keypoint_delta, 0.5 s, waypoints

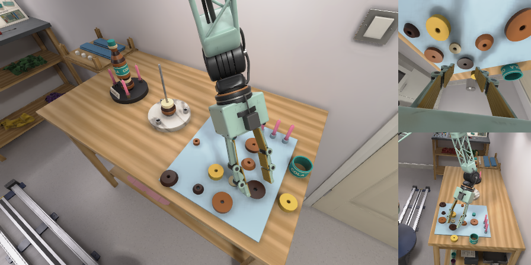R 144 506 244, 28 81 -52, 88 0 47, 70. Camera 567, -2 76 64, 100 3 0

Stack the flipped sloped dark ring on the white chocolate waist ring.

R538465431433546625433546624
